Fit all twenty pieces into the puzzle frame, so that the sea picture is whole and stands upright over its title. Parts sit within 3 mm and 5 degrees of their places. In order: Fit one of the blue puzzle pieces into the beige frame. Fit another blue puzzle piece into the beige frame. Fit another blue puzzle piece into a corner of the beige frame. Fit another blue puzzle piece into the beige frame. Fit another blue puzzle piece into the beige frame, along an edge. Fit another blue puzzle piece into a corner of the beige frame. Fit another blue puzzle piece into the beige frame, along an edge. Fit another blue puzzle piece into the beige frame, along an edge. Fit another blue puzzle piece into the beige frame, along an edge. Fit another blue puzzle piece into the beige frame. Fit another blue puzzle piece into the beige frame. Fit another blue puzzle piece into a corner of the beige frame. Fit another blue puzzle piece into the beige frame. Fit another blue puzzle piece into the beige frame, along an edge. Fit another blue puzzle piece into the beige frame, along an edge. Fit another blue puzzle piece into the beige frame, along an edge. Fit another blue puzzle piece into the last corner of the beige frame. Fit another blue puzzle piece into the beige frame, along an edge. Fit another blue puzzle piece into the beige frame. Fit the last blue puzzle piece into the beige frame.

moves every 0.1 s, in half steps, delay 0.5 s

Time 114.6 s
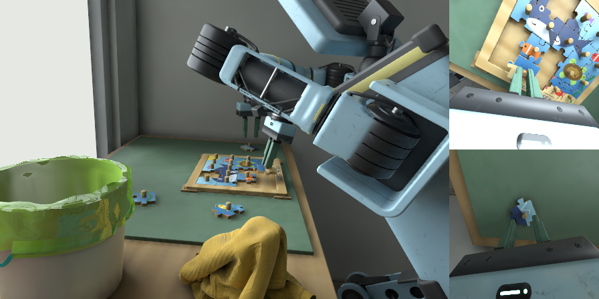C515 R530572566500600500403500478033e606512562 L534571475476597495477500597010e497497422

R501512502 L500506500
R499526503 L498512501
R498536501 L498518501
R498534501 L500520500
R500526500 L502518499
R500516500 L500512500
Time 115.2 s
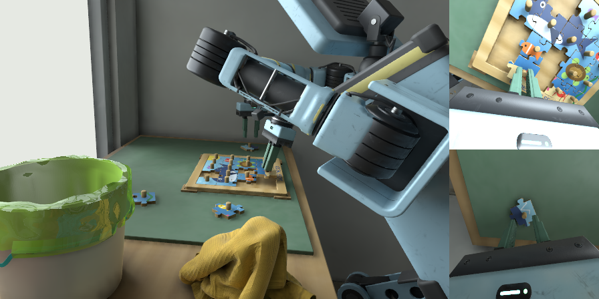C515 R530572566500600500403500478033e606512562 L534573475476597495477500597010e497498423

R500508500
L500502500
hold
hold
R500500500500500500467 L500502500499500498523
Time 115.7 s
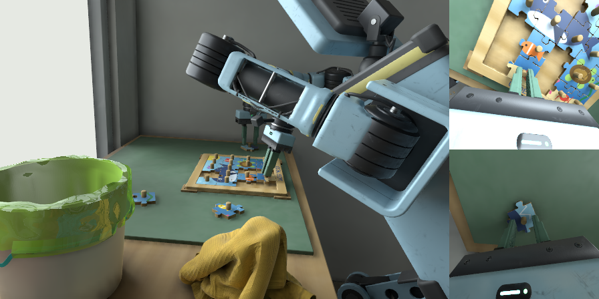C515 R530580567501600500403501478033e606516562 L534578475476597495477500597010e496501424

hold
L500500500500500500500
hold
L500500500
hold
L500490500
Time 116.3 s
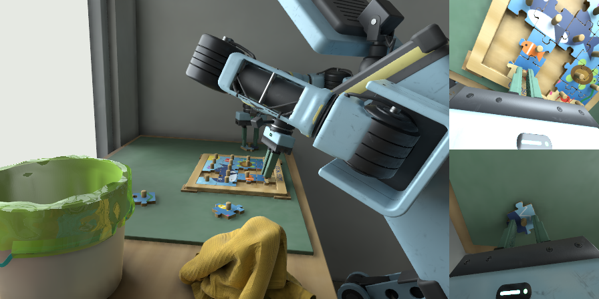C515 R530581566500600500403500478028e606516562 L534578475477597495477500597013e496501424

L500472500e504480492
L493464498500498500500e503472486
L482468492499494503500e500478483
L481480490499494503500
L492492495
Re503516503
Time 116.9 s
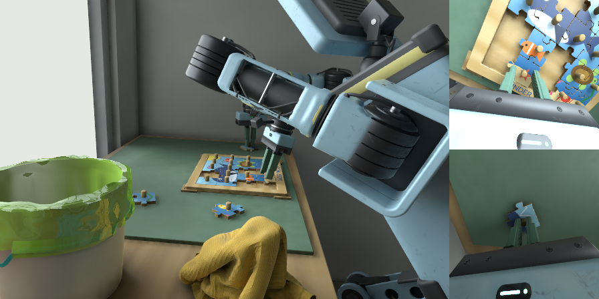C515 R530581567500600500403500478010e606516562 L534578475477597495478500597033e496501424

R500498500e504528505 L497500499
R500478500e503516503 L469500486499490503500
R499454498 L432500465498476507500
R497446491 L403498451497466510500
R492456477500504500500 L392498444496464512500e474496431
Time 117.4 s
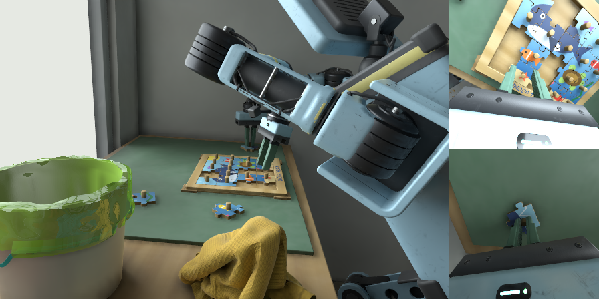C515 R530581566500600500403500478010e606516562 L531571474476597493474500597033e496497420

R480476452500508500500 L387500443494462513500e480496433
R469490426500512500500 L387498443493462511500e481504437
R458500403500516500500 L384498440492460512500e482508440
R453500389500518500500 L387498442491462510500e488506449
R451502384500520500500 L387500442491462510500e490508457
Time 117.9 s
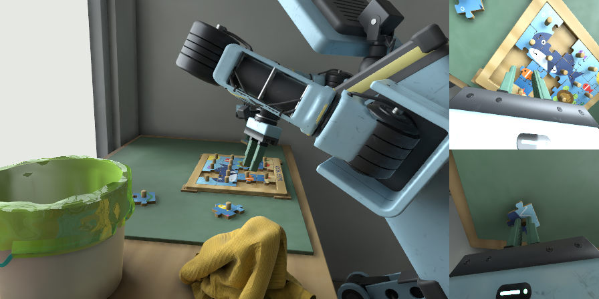C515 R529573566500600500403500478010e606517563 L518571467473596488460500592033e492497412

R451500386500520500500 L387500442491462510500e491512465
R451500386500520500500 L385498442489462510500e492514473
R451500386501520502500 L387498443488462509500e494514483
R451500384499520503500 L387498443488462507500e494516496
R451500384498518501500 L387500443489462506500e494518507
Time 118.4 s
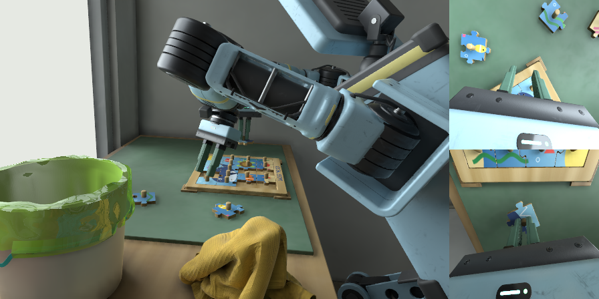C515 R521570545500600500401500490010e596514557 L488571451471591472431500572033e487498395

R451502386500518500500 L387500443488462507500
R452502388500518500500 L391498446487464505500
R460502402501516502500 L404500452489468504500
R465500417501514502500 L417500460491472503500
R472502436501512502500e469498439 L431500470492478503500
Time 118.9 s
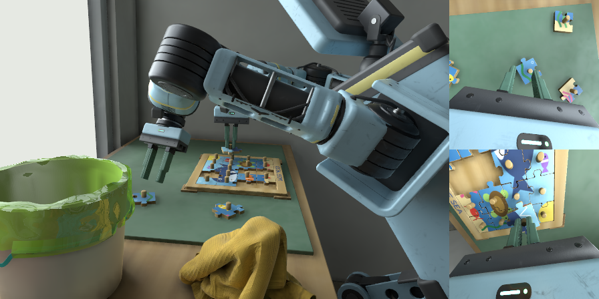C515 R508570513500600500400500509010e579513543 L458571435478586453410501543033e485501388

R482510456498508501500 L452500479494484502500
R489516476498504501500 L472500489496492501500
R497520491 L489500500
R499518498
hold
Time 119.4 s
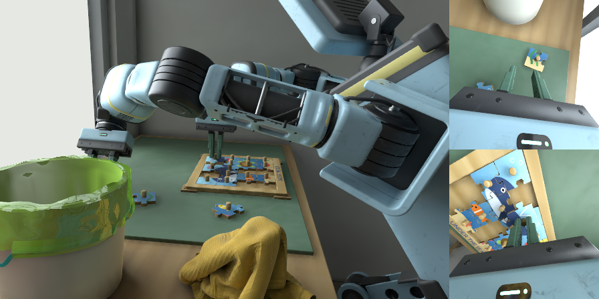C515 R496570486500600500403500524010e564514522 L431570420493580440401500511033e484510396

hold
hold
hold
R501504504504502499500 L498512488
R502508506 L496524478
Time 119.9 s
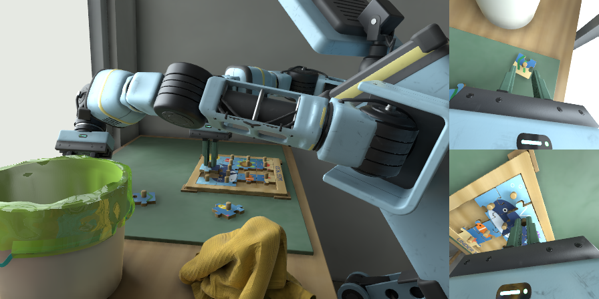C515 R493574479500600500404500528010e561516516 L424570417498578437400500504033e484516403

R501512502504500500500 L498534471
R501514502 L498534471e495502476
R500516500500500500500 L498526477
R498516501 L500516487
R500514500 L500510496
R500516500 L499504498
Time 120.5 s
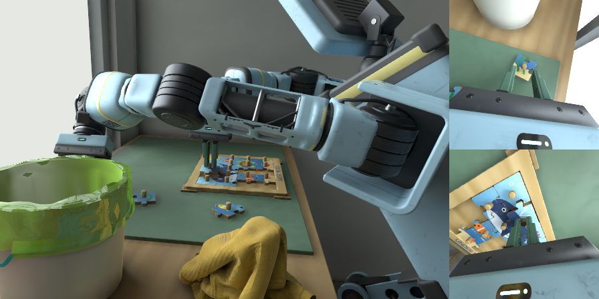C515 R494575480501600501404500529010e561516516 L424573415498578437400500504033e483516401

hold
hold
hold
hold
hold
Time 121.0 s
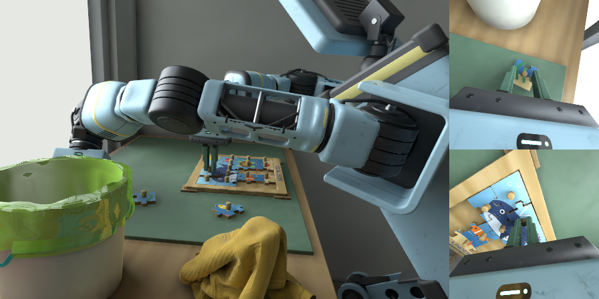C515 R494578480501600502404500529011e561518515 L424579410498578437400500504033e482517397

L498500501
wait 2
R500506500
R500498500 L498500501
R500492500
R500488500
hold
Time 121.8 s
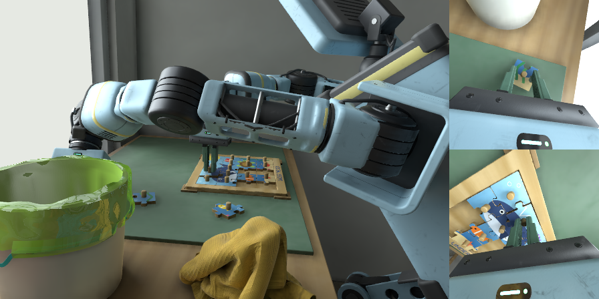C515 R494578480501600502404500529011e561518515 L423579410498578437400500504033e482517397

R500496500
hold
hold
R500500500502500499500
R500500500503502501500
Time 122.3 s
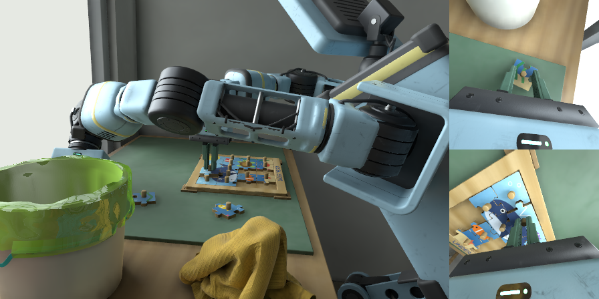C515 R494576480500600502404500529010e561517516 L423579410498578437400500504033e482517397

R500504500
R500510500
R500514500
R500516500
R500514500
R500510500
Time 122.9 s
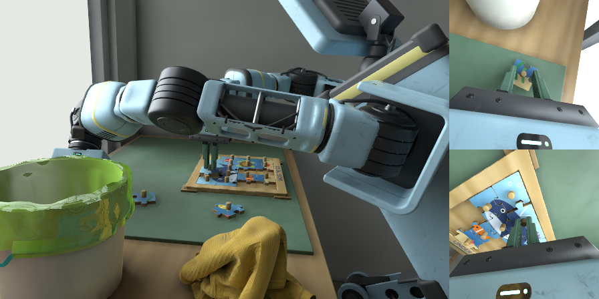C515 R494576480500600503404499529010e561517515 L423579410498578437400500504033e482517397

hold
R500504500
hold
hold
R500504500502500499522 L500500500500500500467
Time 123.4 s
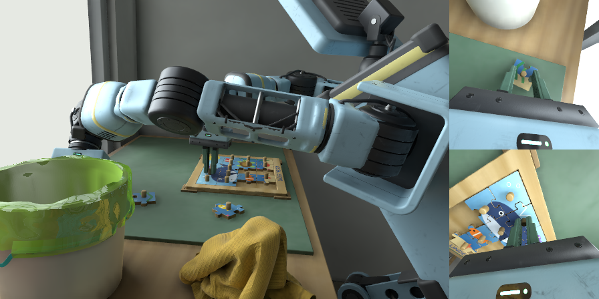C515 R494579480500600503404499529010e561519516 L423579410498578437400500504033e482517397

hold
hold
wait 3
R500488500 L500486500
R500470500e506474500 L500460500
R504460505e508472505 L506448504500502500500
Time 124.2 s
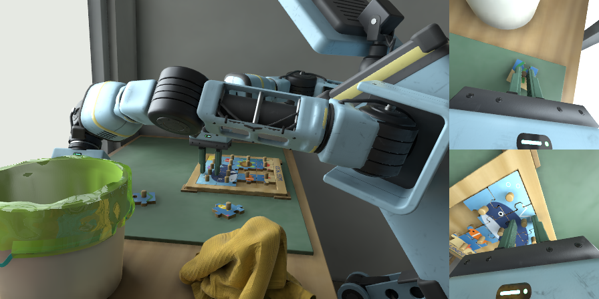C515 R494580480500600504404499529032e560519515 L423579410498578437400500504011e482517397

R512464515e511480517 L518454508500504500500
R524480536498500501500e523484545 L536472517500512500500
R539490560 L561486527500522500500
R552498579 L581496536500528500500
R564500592 L595500544500532500500e509464467
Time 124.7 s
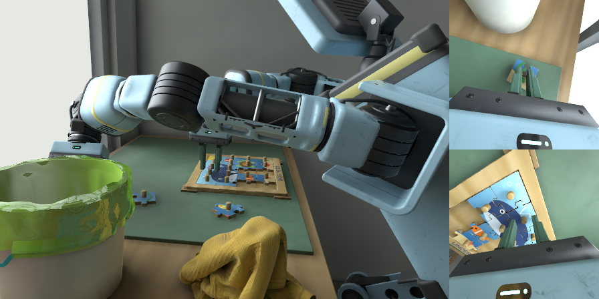C515 R494576480500600504404499529032e561517515 L423573410497578437400500504010e483515396

R570500602497500499500 L605500549499538498500e510464481
R573494605 L610500551499540498500
R574490609 L615500551499540498500
R574484609499500498500e590492571 L613502552499538498500
R575480611497500499500e596492565 L614502554499540498500
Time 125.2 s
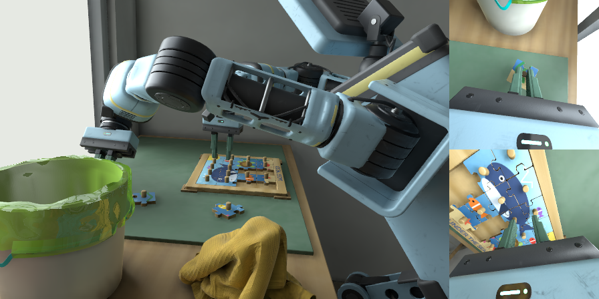C515 R503572494499600503404498529032e568512529 L438568417485578439403499522010e484506388

R574480609e597496554 L614502554499540498500e513474542
R573480605e589502544 L616500553500540500500
R568480597499500498500e583500533 L616502553500540500500
R556484582e568500524 L616502553499540498500
R538492556499500498500e545498513 L616502553499540498500
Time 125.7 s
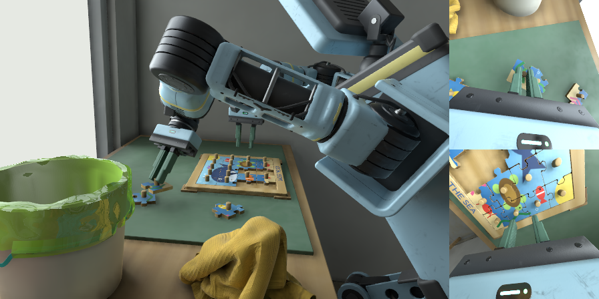C515 R523569524499600501404499529032e591511553 L467568431464577448417500556010e486498386

R521494533e524498506 L614502554501540497500
R509498514 L613504552499540498500
L610502551499540498500
L600502546499536498500
L580504539499528498500
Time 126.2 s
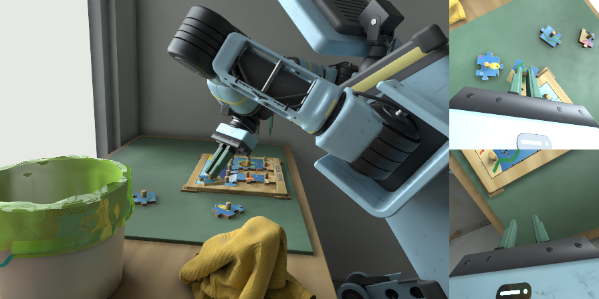C515 R540565549500600500404500529032e614511564 L498568445447577465444500583010e491493402

L552510526500518500500
L529516515502510499500
L511520507
L503520501499502498500
hold
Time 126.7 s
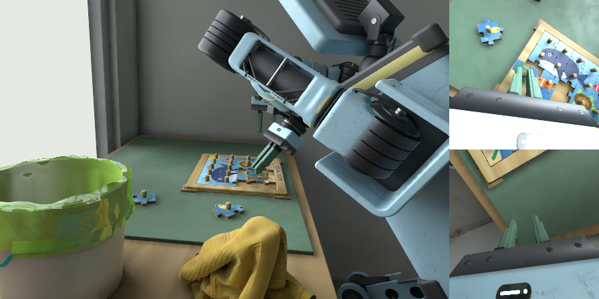C515 R542564552500600500404500529032e617511565 L526568459439577485476500597010e502490426

hold
hold
hold
hold
L499500498
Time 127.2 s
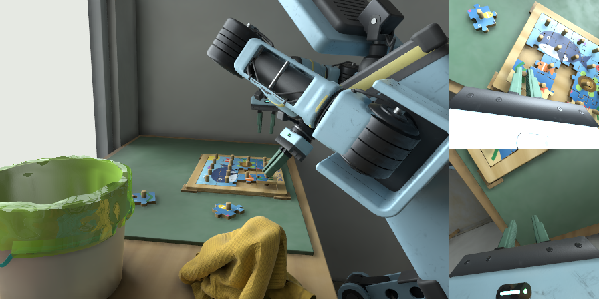C515 R542564552500600500404500529032e617511565 L532572462438578489483500599010e507493433

L501500497
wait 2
L499506503e506500504
L499514503e505504507
L498518501e500508506
L500518500
L502516499
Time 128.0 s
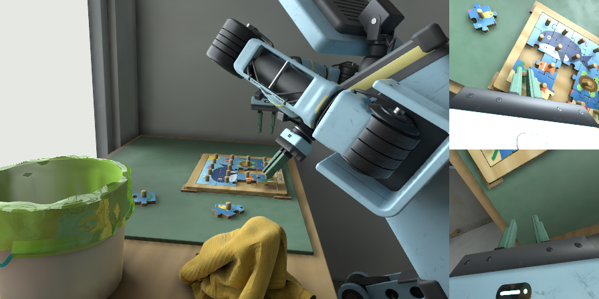C515 R542564552500600500404500529032e617511565 L532572461438578490483500599010e506493433

L500514500
hold
L500502500
hold
hold
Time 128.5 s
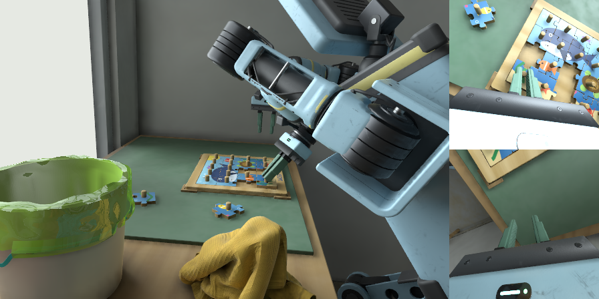C515 R542564552500600500404500529032e617511565 L531576462438578489483500599010e507495435

L500502500501500497523
hold
hold
hold
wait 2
L500490500
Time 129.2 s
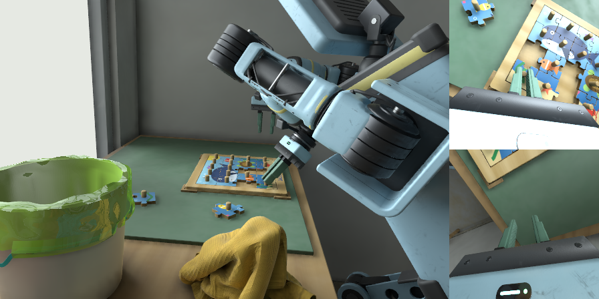C515 R542564552500600500404500529032e617511565 L532577462438578490483500599010e507496435

L500472500
L495462498500494500500
L483468495500488500500
L460480489501472497500
L428492479502452493500
L403500474504436492500e448508428
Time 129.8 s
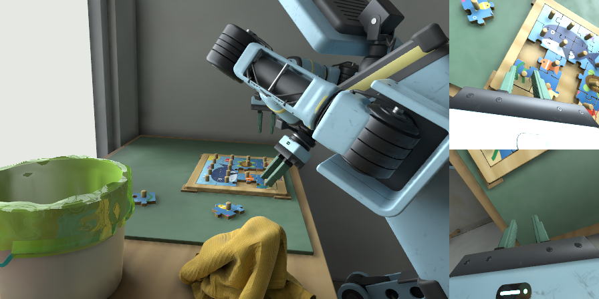C515 R542564552500600500404500529032e617511565 L532577462439578490483500599033e506496435

L390502468505424492500e449512421
L383500466507418491500e452516415
L381500467508418493500
L381500467509416495500
L384500468511418496500
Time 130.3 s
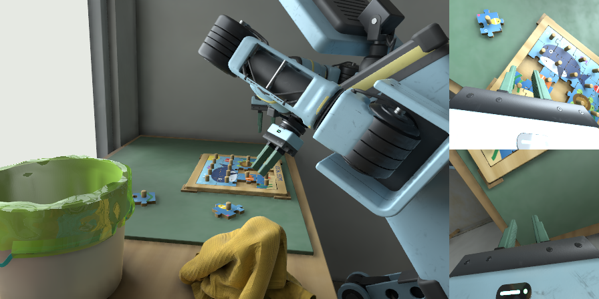C515 R542564552500600500404500529032e617511565 L523570459444580478463500593033e501493425

L384500468512418498500
L382502469510418498500e484526461
L387500471511422500500e488522474
L399500475510430503500e492522484
L418500481508442504500e494518496
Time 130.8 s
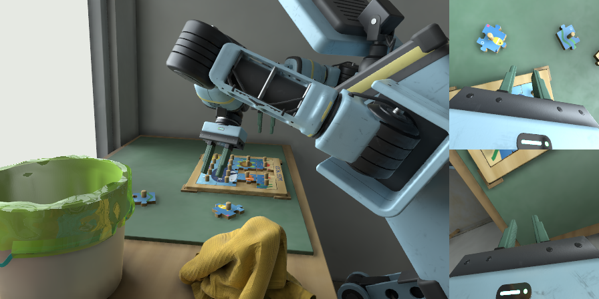C515 R542564552500600500404500529032e617511565 L492571450478586453409500542033e489498404

L446500488505464502500
L473500495503482503500
hold
L498500501
L500500500
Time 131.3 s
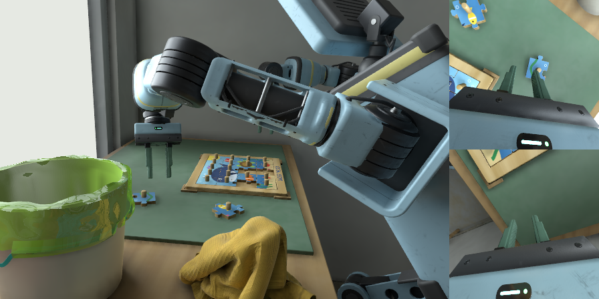C515 R542564552500600500404500529032e617511565 L462571441514590459405500470033e485506394

hold
L501506497
L504518494
L507528489
L508534486
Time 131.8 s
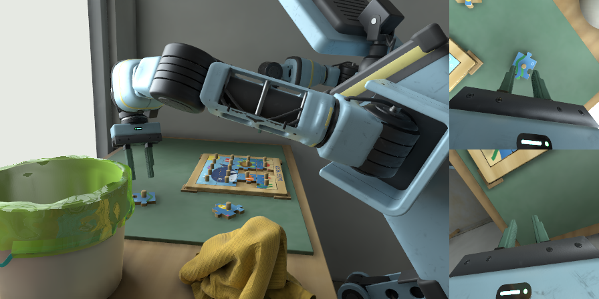C515 R542564552500600500404500529032e617511565 L454571440519591464412500453033e484507394

L506532487
L504522492
L503512497500500500467
hold
hold
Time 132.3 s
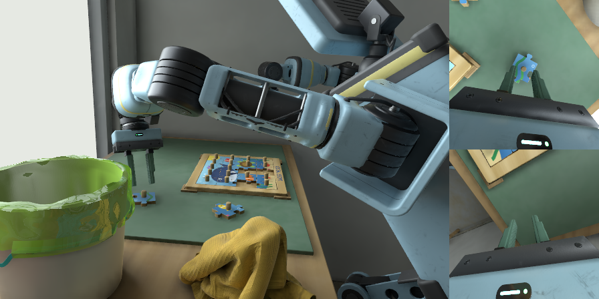C515 R542564552500600500404500529032e617511565 L455575438519591464412500453033e484509393

hold
hold
hold
hold
hold
L500486500
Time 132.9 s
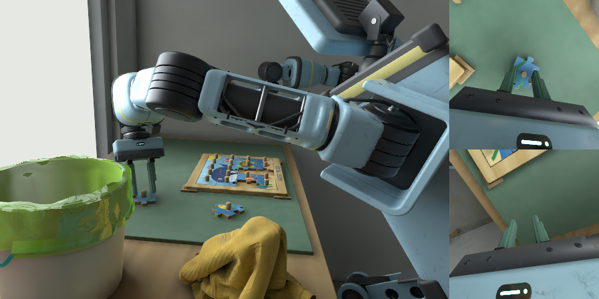C515 R542564552500600500404500529032e617511565 L456579436519591464412500453033e483511391

L500460500
L505448502500504500500
L517454505500514500500e506470500
L539470513500534500500e508468499
L567486526498558501500e508472505
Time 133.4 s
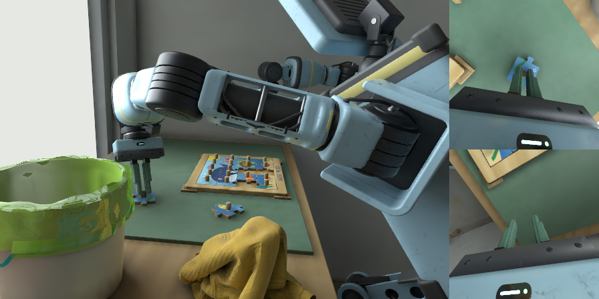C515 R542564552500600500404500529032e617511565 L456579436519591464412500453010e483511391

L592498536498578501500e508478510
L606500544500592500500e511474517
L615498547500600500500e513474529
L615500547499600498500e513478536
L618500548499602498500e517478545
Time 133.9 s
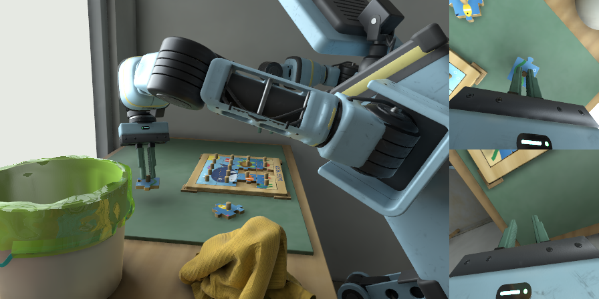C515 R542564552500600500404500529032e617511565 L460569438514592462407500465010e484505390

L616500549500600500500e519480551
L611502547500596500500e523482556
L601502542499586498500e521488552
L578504531499566498500e517494541
L547512519499540498500
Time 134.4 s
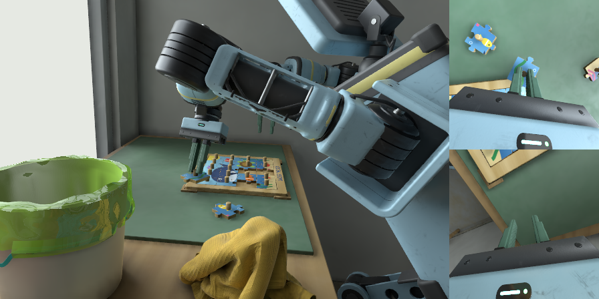C515 R542564552500600500404500529032e617511565 L488569450480591464412499547010e487498396

L523518511500520500500
L507520506
L501516502
hold
L499502498
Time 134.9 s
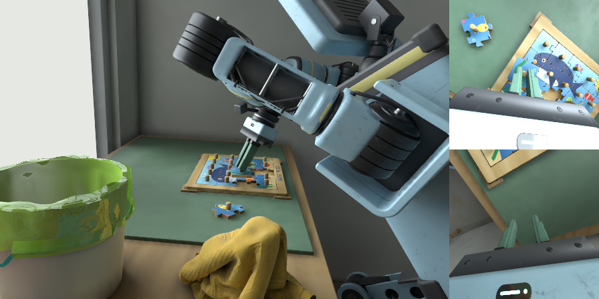C515 R542564552500600500404500529032e617511565 L516569461460591489475500597010e493494409

hold
hold
L498506501499500498500
L499512503
L499518503499500498500
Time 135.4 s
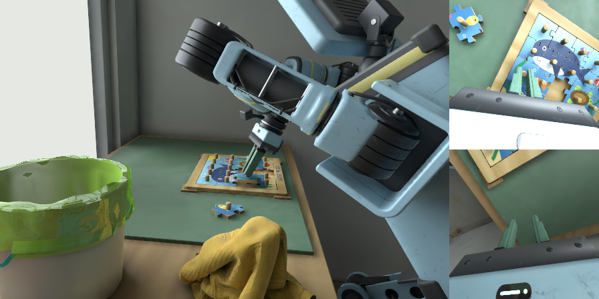C515 R542564552500600500404500529032e617511565 L519573463460591493483500599010e493496412

L500520500
L500518500
L500514500
L500508500
hold
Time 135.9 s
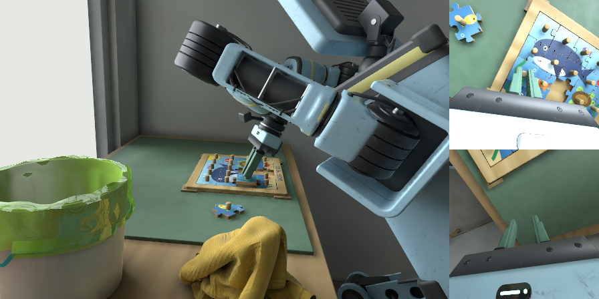C515 R542564552500600500404500529032e617511565 L518575463460592493483501599010e492497412

hold
L500502500500500500523
hold
hold
hold
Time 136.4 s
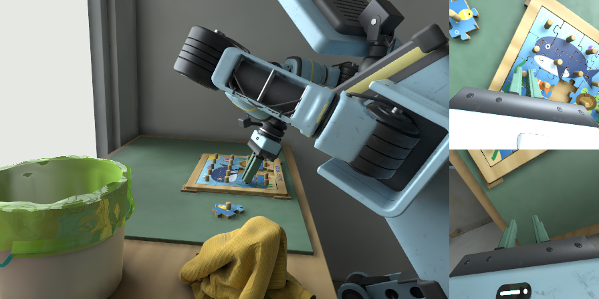C515 R542564552500600500404500529032e617511565 L518578463460592493483500599010e492499414

L500490500
L500472500
L498462494500496500500
L496468484500490500500e501476478
L489480464500476500500e498482471
L480492439500458500500e488492455
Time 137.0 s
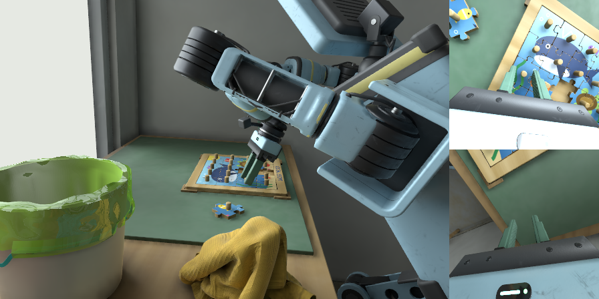C515 R542564552500600500404500529032e617511565 L518578463460592493483500599033e492499414

L473498416500442500500e481498437
L468500401500432500500
L470500400500432500500e471530409
L472500406500436500500
L478502423498448501500
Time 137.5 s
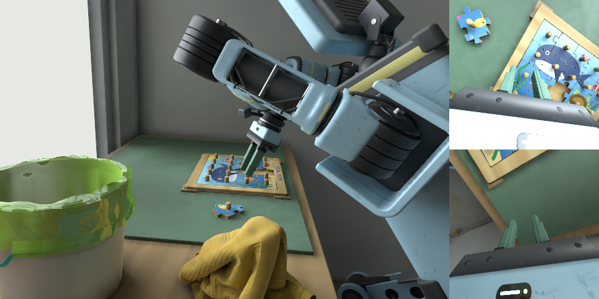C515 R542564552500600500404500529032e617511565 L517571459461592490474500597033e492494409

L486500452498466501500
L494498477498482501500
hold
L499500498
hold
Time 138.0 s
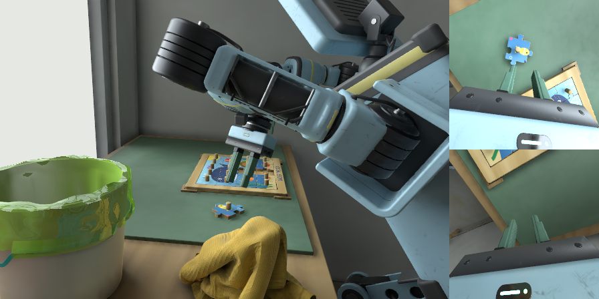C515 R542564552500600500404500529032e617511565 L510571434473592470425500566033e486499387

hold
L496512495
L493524492
L491534488
L493534488
L494526489
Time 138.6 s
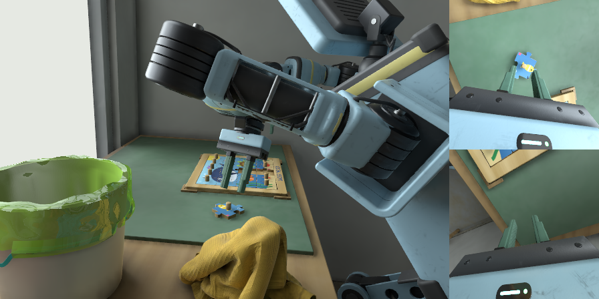C515 R542564552500600500404500529032e617511565 L508571427478591465415500553033e486500380

L495516493500500500467
L499508496
hold
hold
L500496500
